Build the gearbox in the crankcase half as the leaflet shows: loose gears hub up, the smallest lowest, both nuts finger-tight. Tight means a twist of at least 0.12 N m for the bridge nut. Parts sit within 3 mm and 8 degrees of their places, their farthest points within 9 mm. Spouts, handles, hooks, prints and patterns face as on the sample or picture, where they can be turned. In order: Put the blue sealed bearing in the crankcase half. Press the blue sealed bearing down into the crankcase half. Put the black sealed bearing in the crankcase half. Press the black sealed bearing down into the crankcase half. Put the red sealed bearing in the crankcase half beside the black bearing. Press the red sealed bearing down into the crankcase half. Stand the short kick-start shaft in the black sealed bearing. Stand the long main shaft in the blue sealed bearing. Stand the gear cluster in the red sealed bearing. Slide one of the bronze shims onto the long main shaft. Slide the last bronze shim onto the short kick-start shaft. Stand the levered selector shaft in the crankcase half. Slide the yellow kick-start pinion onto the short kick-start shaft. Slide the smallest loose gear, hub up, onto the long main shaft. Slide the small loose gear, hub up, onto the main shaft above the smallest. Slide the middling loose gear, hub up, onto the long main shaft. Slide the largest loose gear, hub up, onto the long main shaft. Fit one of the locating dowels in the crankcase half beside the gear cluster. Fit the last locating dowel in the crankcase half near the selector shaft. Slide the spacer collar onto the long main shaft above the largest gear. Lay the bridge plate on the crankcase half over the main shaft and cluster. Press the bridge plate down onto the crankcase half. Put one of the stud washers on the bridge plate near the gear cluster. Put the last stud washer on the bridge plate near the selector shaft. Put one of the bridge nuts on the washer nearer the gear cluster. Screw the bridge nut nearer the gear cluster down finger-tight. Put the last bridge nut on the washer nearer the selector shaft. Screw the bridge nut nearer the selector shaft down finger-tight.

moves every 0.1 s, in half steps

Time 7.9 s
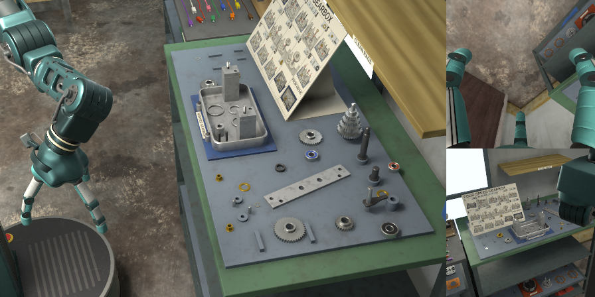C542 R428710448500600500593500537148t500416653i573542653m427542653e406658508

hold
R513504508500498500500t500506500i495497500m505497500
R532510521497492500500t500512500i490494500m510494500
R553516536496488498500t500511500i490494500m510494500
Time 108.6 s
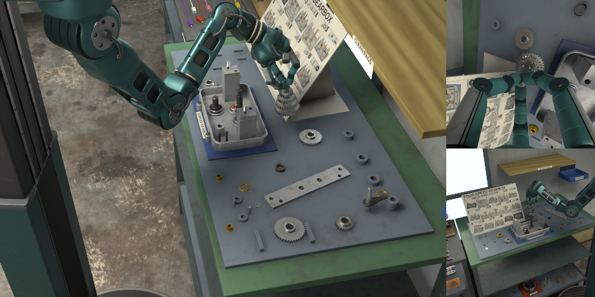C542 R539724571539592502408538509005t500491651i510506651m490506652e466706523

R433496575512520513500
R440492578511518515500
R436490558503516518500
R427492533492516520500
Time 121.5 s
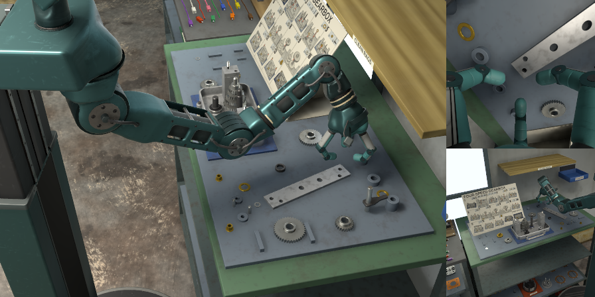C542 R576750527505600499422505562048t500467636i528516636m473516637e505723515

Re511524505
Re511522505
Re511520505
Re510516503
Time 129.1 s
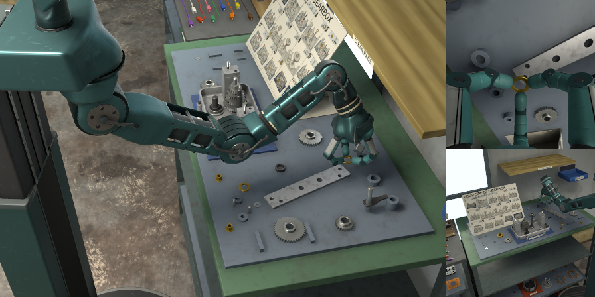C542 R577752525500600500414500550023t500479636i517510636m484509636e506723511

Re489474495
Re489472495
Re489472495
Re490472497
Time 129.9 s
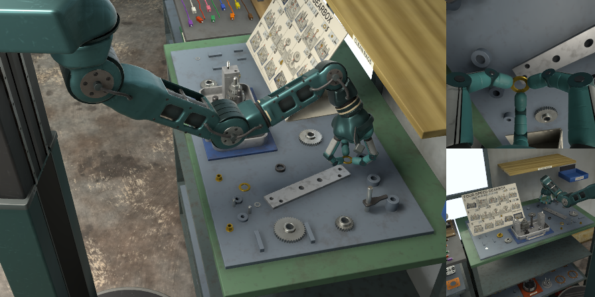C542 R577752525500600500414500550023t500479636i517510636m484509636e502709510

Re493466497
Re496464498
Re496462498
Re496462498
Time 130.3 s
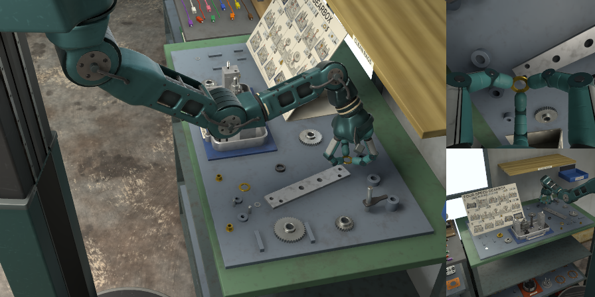C542 R577752525500600500414500550023t500479636i517510636m484509636e500701509

Re497460500
Rt500504498i494495495m506495495e500462500
Re500464500
Re501466502
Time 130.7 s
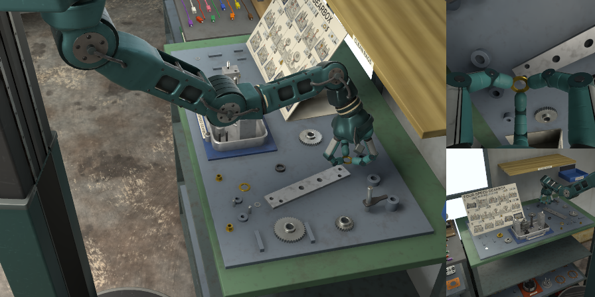C542 R577752525500600500414500550023t500479636i517510636m484509636e500693509

Re503466500
R500498500e503468500
Re504472502
Re504474502
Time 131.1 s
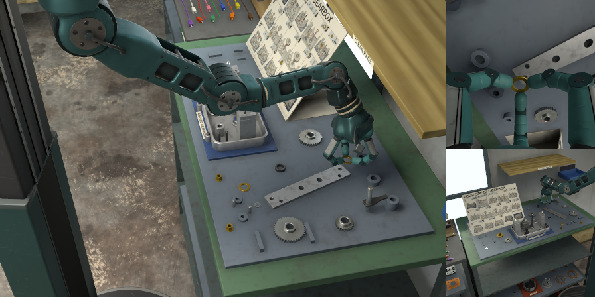C542 R577752524500600500414500550023t500479636i517510636m484509636e500686509

hold
Re504480502
R500498500i494495496m506495495
Re504482502
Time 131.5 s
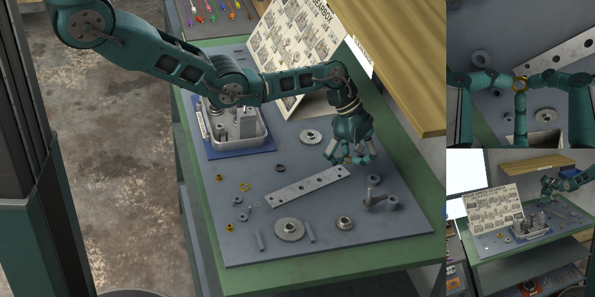C542 R577752525500600500414500550023t500479636i517510636m484509636e501681510

hold
Ri494495496m506495495
Ri494495496m506495495
Ri494495496m506495495
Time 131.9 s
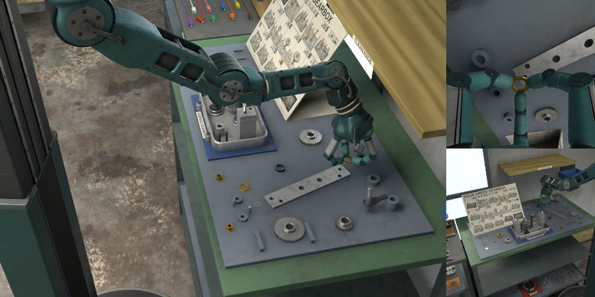C542 R577752525500600500414500550023t500479636i517510636m484509636e501680510

Ri494495496m506495495
Ri494495496m506495495
Ri494495496m506495495
R498484501500498500500i494495496m506495495
R495462504500496500500i494495496m506495495
R485446513500490500500i494495496m506495495
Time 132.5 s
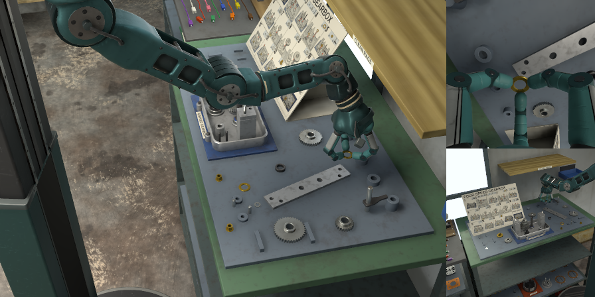C542 R576748525500600500413500549023t500479636i517510636m484509636e500682509

R469438522498486501500i494495496m506495495
R453440537498482501500i494495496m506495495
R438448547501478502500t500503499i494495496m506495495
R429460556501476502500i494495496m506495495
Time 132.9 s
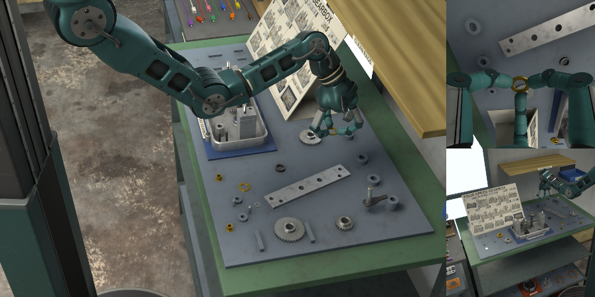C542 R565735534500600500406500535023t500479636i517510636m484509636e491689510

R426472558500474500500i494495496m506495495
R423484561500472500500i494495496m506495495
R422490559500470503500i494495495m506495494
R422494559500470503500i494495495m506495494
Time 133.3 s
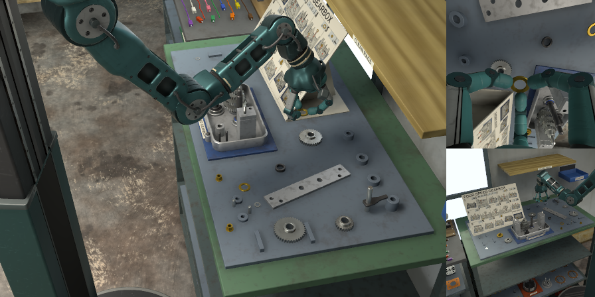C542 R547731547500600500401500514023t500479636i517510636m484509636e480696513

R423496561501472502500i494495495m506495495
R423498561501472502500i494495495m506495495
R423500561498474501500i494495495m506495495
R425500559500476500500i494495495m506495495
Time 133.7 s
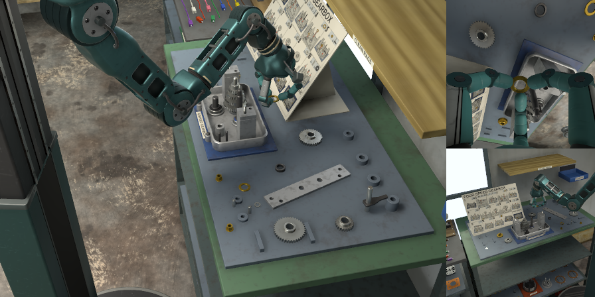C542 R532731559500600499400500495023t500479636i517510636m484509636e471699516

R430500553501478502500i494495496m506495496
R441500545501484502500i494495496m506495496
R453500537501488502500i494495496m506495496
R462500530501490502500i494495496m506495495
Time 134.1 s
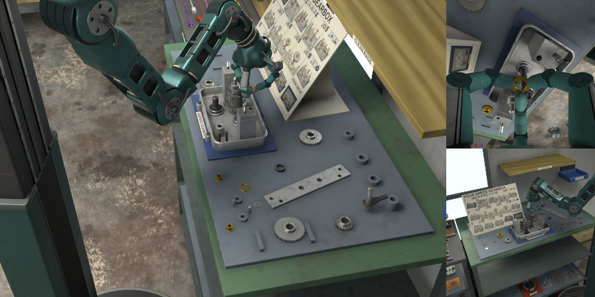C542 R518731570500600500402500481023t500479636i517510636m484509636e465701518

R469500525500494500500i494495496m506495495
R474504519500496500500i494495496m506495495
R477508516501496502500i494495496m506495495
R485508511t500504498i494495496m506495495
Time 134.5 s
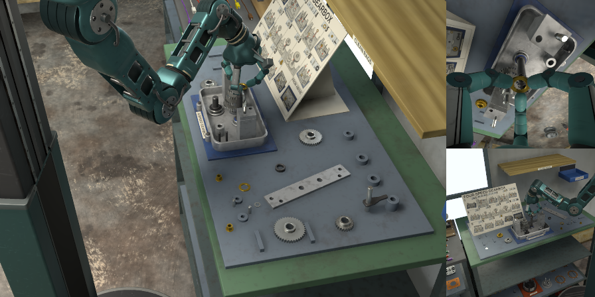C542 R512732574499600500403499478023t500479636i517510636m484509636e462701519

Ri494495496m506495496
Ri494495496m506495496
Ri494495496m506495496
Ri494495496m506495495
Ri494495496m506495495
Ri494495496m506495495
R497502500i494495496m506495495
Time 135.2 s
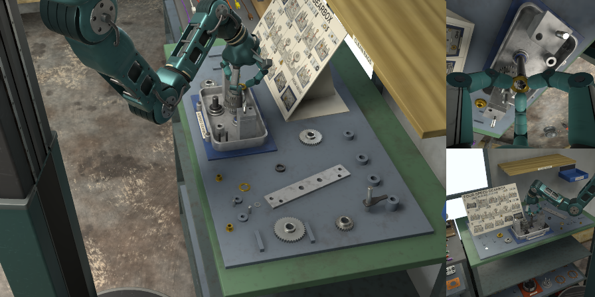C542 R512732574499600500403499478023t500479636i517510636m484509636e462701519

R497504500i494495496m506495495
R499508498i494495496m506495496
R499514498i494495496m506495496
R500524500i494495496m506495496
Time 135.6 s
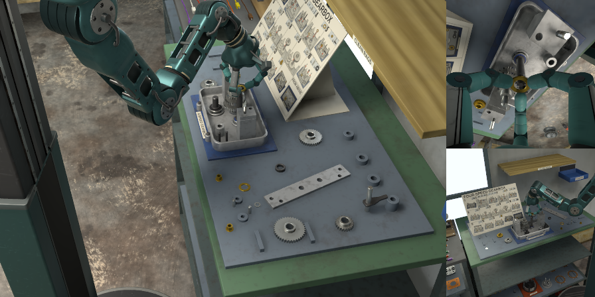C542 R512734574499600500403499478023t500479636i517510636m484509636e461701519

R500528500i494495496m506495495
R500522500i494495496m506495495
R500518500i494495496m506495495
R501522502i494495496m506495495
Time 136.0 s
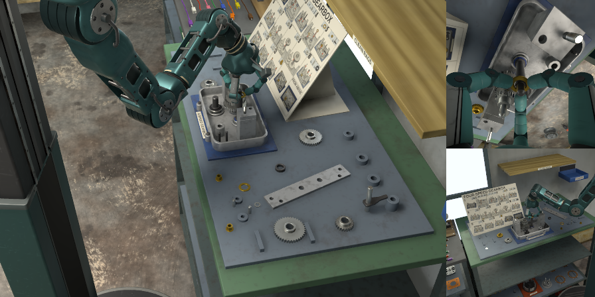C542 R512739574499600500403499478023t500479636i517510636m484509636e461702518

R500528500i494495496m506495496
R500530500i494495496m506495496
R500528500i494495496m506495496
R500518500i494495496m506495495
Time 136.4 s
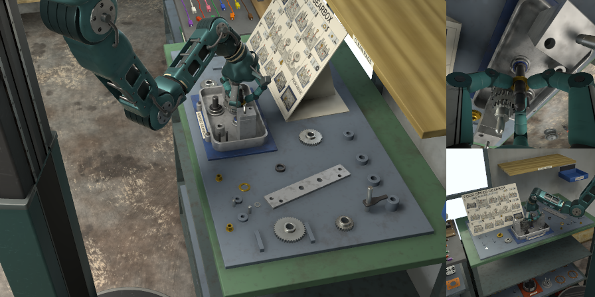C542 R512745574499600500403499478023t500479636i517510636m484509636e460703516

Ri495495496m506495495
Ri495495496m506495495
R500500500i495494496m506495496
Ri495494496m506495496
Ri495494496m506495496
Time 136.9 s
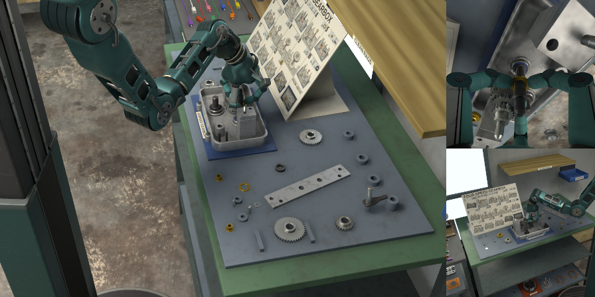C542 R512747574499600500403499478023t500479636i517510636m484509636e460703516

Rt500503498i496496497m504496497
R500502500t500501499i499499499m501499499
Rt500499500i501500500m499500500
Rt500498500i502501500m498501500
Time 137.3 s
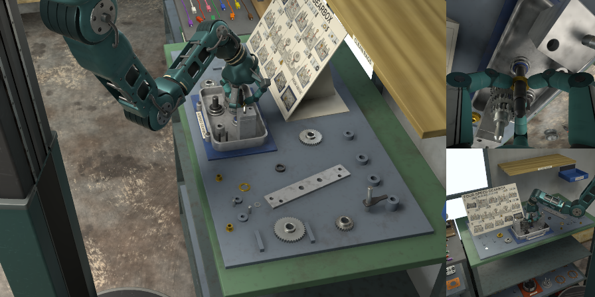C542 R512747574499600500403499478024t500478636i518510636m484509636e460703516

R502502499t500497500i502501500m498501500
Ri502501500m497502500
Ri502501500m497502500
hold
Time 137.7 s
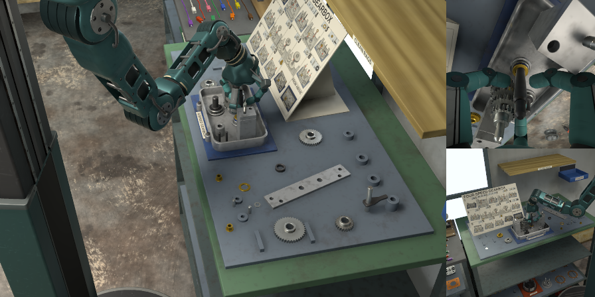C542 R512747574499600500403499478030t500476636i520511636m481511636e460703516

hold
R499478498t500497500i504502500m497502500
R499456498t500492500i510506500m492504500
R500438500i508505500
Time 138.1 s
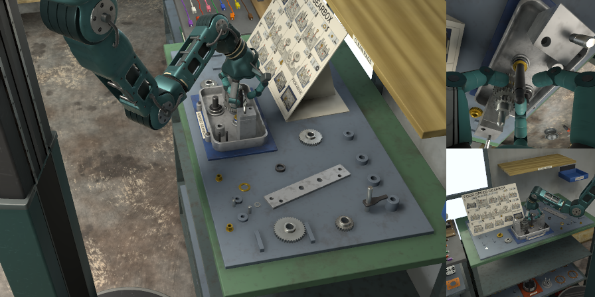C542 R512742574499600500403500478037t500473636i523513636m478513636e460703517

R500428493498502501500i505503500
R501438460498508501500
R504460423499516498500
R504480403499522498500
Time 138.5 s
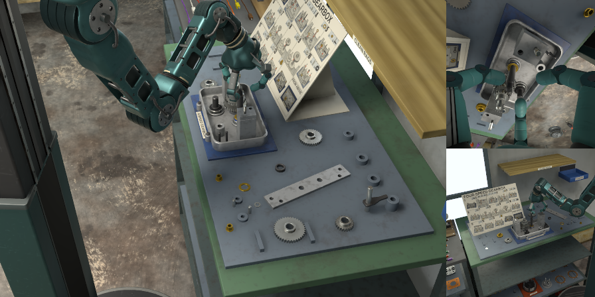C542 R512730566500600500401500484048t500468636i528516636m472516636e461703515

R504488396498526501500
R504496396498528501500
R503502399498530501500
R503510402498532501500
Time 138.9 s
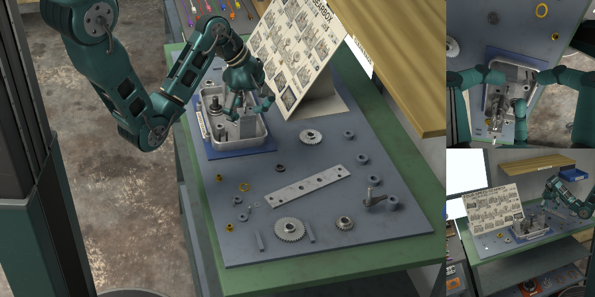C542 R513728543500600500400500505048t500468636i528516636m472516636e458707504

R504520403499534498500
R505536408499532498500
R503552416498532501500
R502570432498530501500
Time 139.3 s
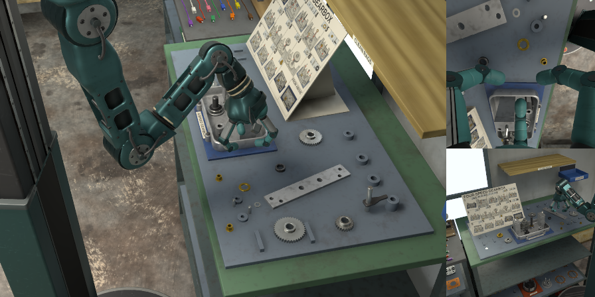C542 R514738521499600500405499533048t500468636i528516636m472516636e451710494

R503584449499526498500
R501582470499522498500
R500576483499518498500
R500560493499512498500
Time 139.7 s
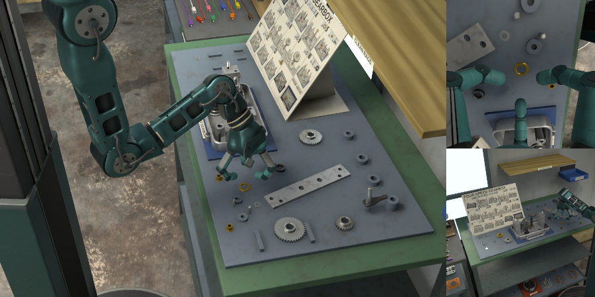C542 R514755514500600500412500547048t500468636i528516636m472516636e444711488

R500544497500506500500
R500522500500502500500
R500506500
hold
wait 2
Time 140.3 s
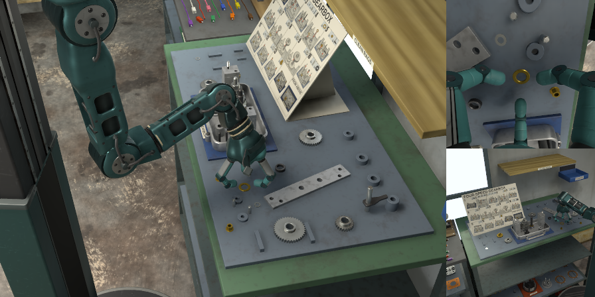C542 R514760514500600500413500549048t500468636i528516636m472516636e443711488

hold
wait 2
R500512500t500505500i495497500m504498500
R499526498
R499528498m504498500
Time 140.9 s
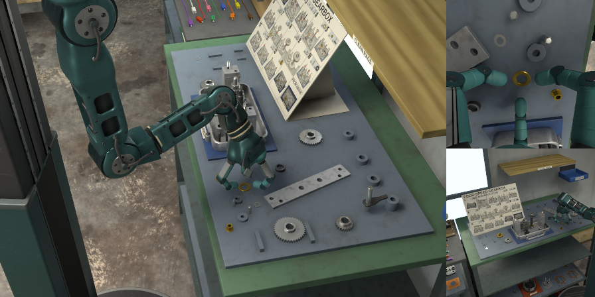C542 R514762514500600500412500548042t500471636i525515636m475515636e443711488

R499524498t500505500i496498500m504498500
R499516498i496498500m504498500
R500508500m504498500
Rt500503500i496498500m504498500
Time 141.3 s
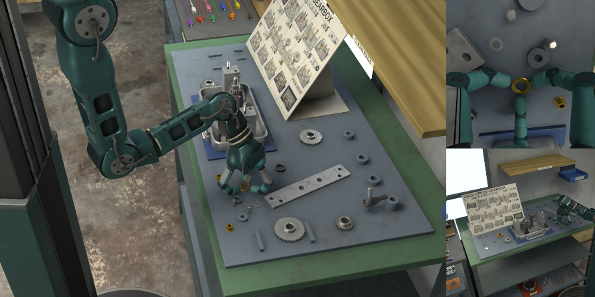C542 R514766514500600500413500548032t500476636i521512636m479512636e443711487

Ri496498500m504498500
Rt500503500m504498500
Rt500503500i496498500m504498500
Rt500504500i496498500m504498500
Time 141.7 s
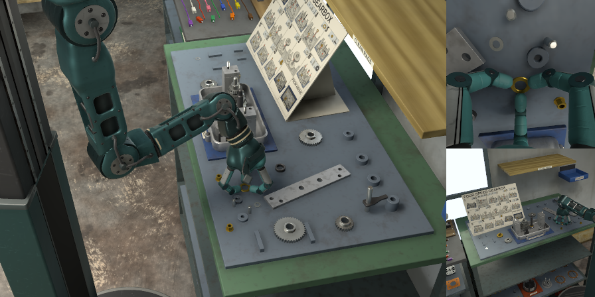C542 R514766514500600500413500548024t500479636i517510636m483510636e443711487

Rt500499500i500500501m501500500
Rt500501499i498499498m503498498
R500502500t500503497i495497496m505497496
Rt500505497i493496495m507496495
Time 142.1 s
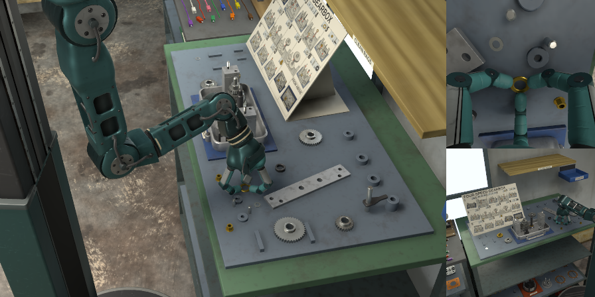C542 R514766514500600500413500548023t500479636i517510637m483510637e443711487

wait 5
R500502500
hold
hold
R497480500501502494500
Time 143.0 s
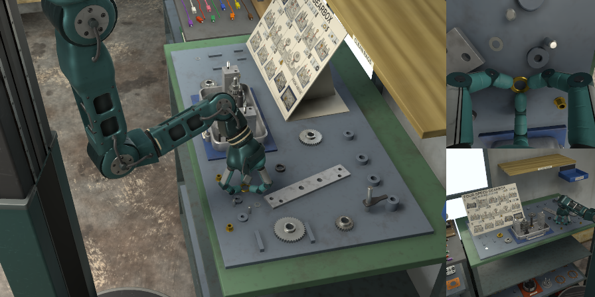C542 R514766514500600500413500549023t500479636i517510636m484510636e443711487

R494458502505502489500
R484440512508502484500
R470432524510502483500
R449442542511504485500
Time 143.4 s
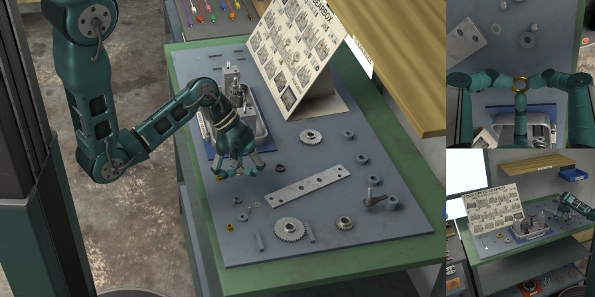C542 R509752518512599506414508551023t500479636i517510636m484510636e438711484

R432458556513506488500
R424476565514506492500
R423490571513504498500
R429498576512504503500
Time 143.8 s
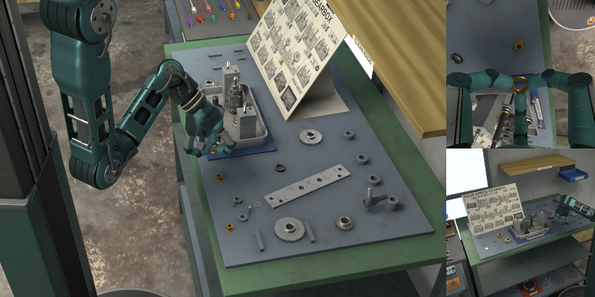C542 R493748533518597515417507555023t500479636i517510636m484509636e435711479

R439500586512506506500
R453500596509506509500
R472500604505506511500
R496500607499506513500
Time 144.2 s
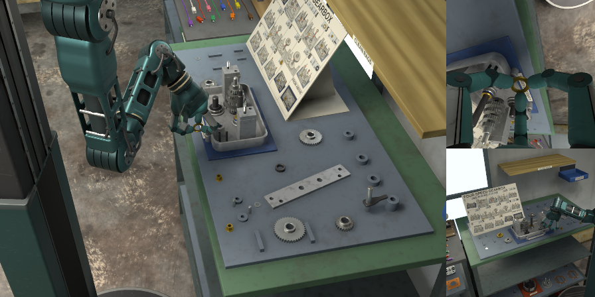C542 R484748554514597519419500559023t500479636i517510636m484509636e441711490

R515500605495506511500
R528500601493506510500
R534498591490504510500
R533498577489504508500
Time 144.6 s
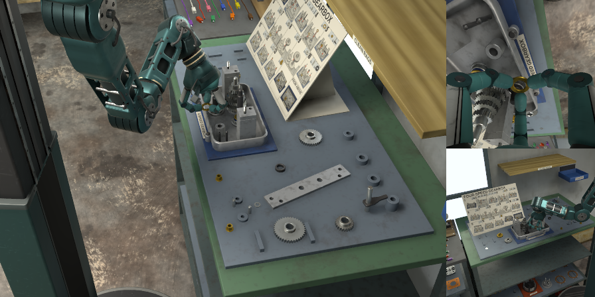C542 R490748575507599512422498562023t500479636i517510636m484509636e450705516

R527500562490502507500
R521500549490502507500
R516500540489502505500
R513504532491500504500
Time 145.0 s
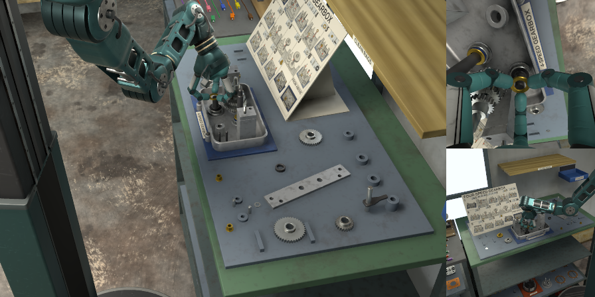C542 R494748585502600503423500564023t500479636i517510636m484509636e456696531

R510508525492500506500
R507506513
hold
R500500500
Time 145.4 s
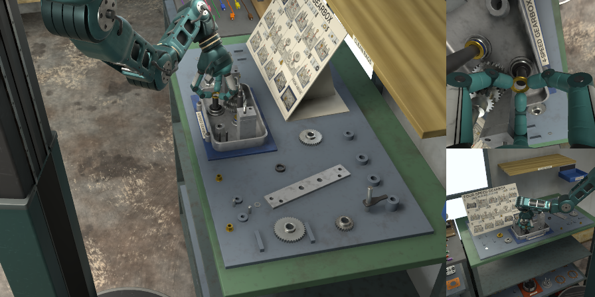C542 R495749588500600500423500564023t500479636i517510636m484509636e459691537

hold
hold
R500502500
R497506500
R496510498
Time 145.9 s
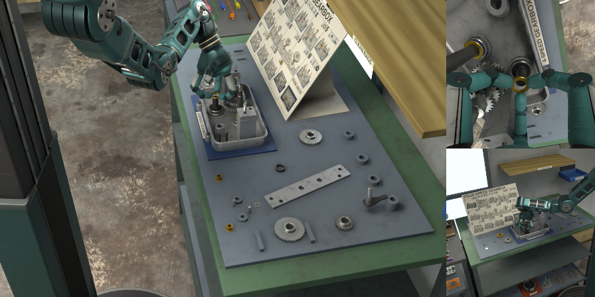C542 R495750588500600500423500564023t500479636i517510636m484509636e459692537

R497514500
R500520500
R500526500
R500520500
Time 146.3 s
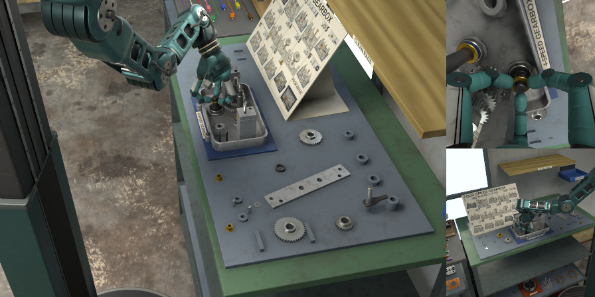C542 R495753588500600500423500564023t500479636i517510636m484509636e459691537

R500508500
hold
hold
R502502499t500503498i495496496m504497497
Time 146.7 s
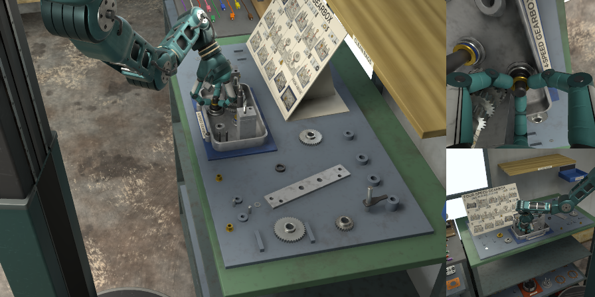C542 R495755588500600500423500564023t500479636i517510636m484509636e459691537

Rt500501499i498499499m502499499
R500502500t500499500i501500500m499500500
R500502500t500498500i501501500m499501500
R500500500t500497500i502501500m498501500
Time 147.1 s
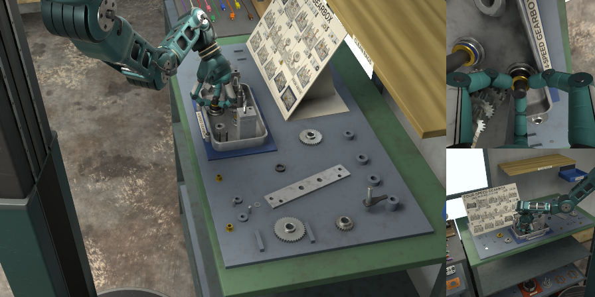C542 R495756588500600500423500564025t500478636i517510636m483510636e459691537

R500496500t500497500i503502500m497502500
R500490500i502501500m498501500
R499486498
R499482498
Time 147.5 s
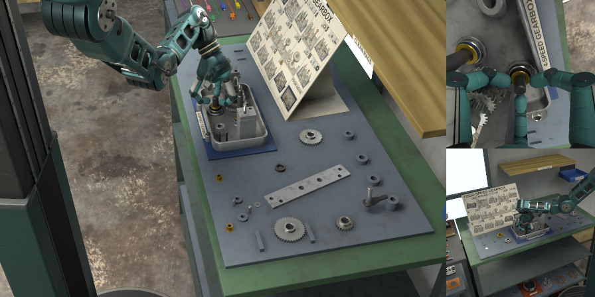C542 R495754588500600500423500564030t500475636i520511636m481511636e459692537

R500480500t500501500i501501500m499501500
R500486500
hold
hold
hold
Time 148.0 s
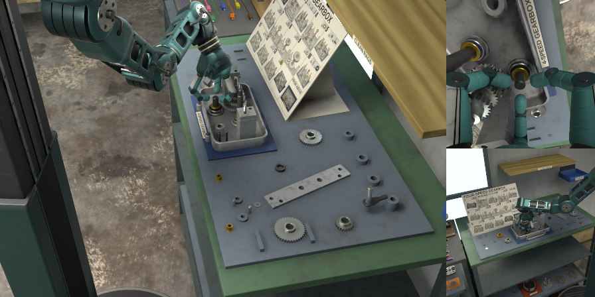C542 R495751588500600500423500564031t500476636i521512636m480512636e458692537

R500490490510504493500
R499480478521508488500
R497484465527514486500
R497492455528518485500
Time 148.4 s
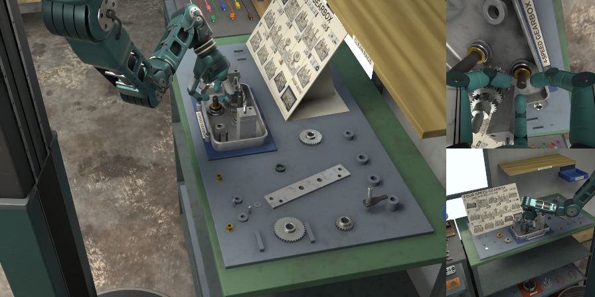C542 R495748585506599510425498567031t500476636i521512636m480512636e455699527

R497496445531522485500
R497496438532528487500
R497496428535538487500
R497498418541546488500
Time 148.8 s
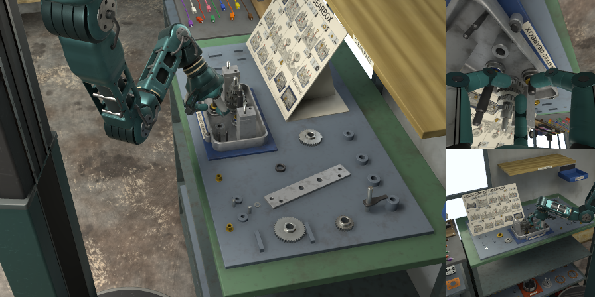C542 R495747573521593531439488578031t500476636i521512636m480512636e448708506

R497498414543550491500
R498498412543552494500
R506498416539554496500
R515498422539554499500
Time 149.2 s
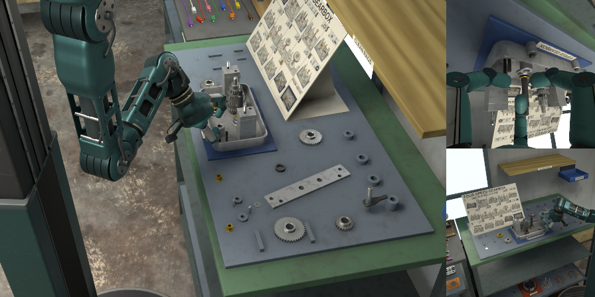C542 R495746552544576547475460588031t500476636i521512636m480512636e438711483

R528498426539554499500
R537498431539554499500
R543498437538556502500
R548498440540554504500
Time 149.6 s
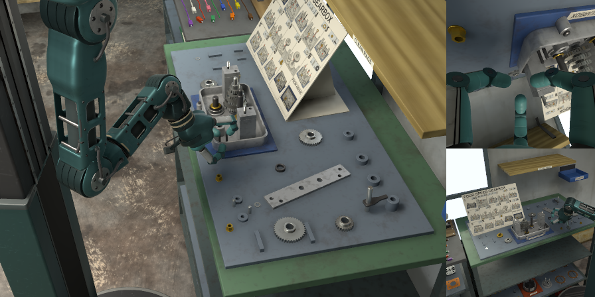C542 R503745537564562545510435575031t500476636i521512636m480512636e430709472

R555498446541552505500
R558498451540552508500
R563498454541552510500
R567498456544550510500
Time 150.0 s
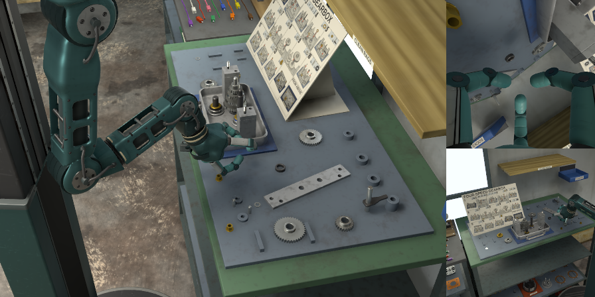C542 R517744525577554535539417541031t500476636i521512636m480512636e425709476

R568498461545546512500
R569498462545546512500
R570498464545544514500
R574498466547544518500
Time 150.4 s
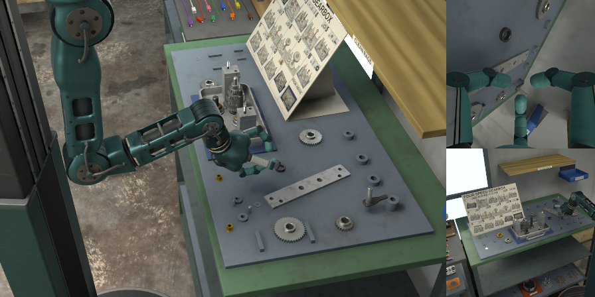C542 R532744516583551525553416495031t500476636i521512636m480512636e431711483

R575496468547544520500
R577496469545542522500
R578496471544542523500
R579496470543542526500
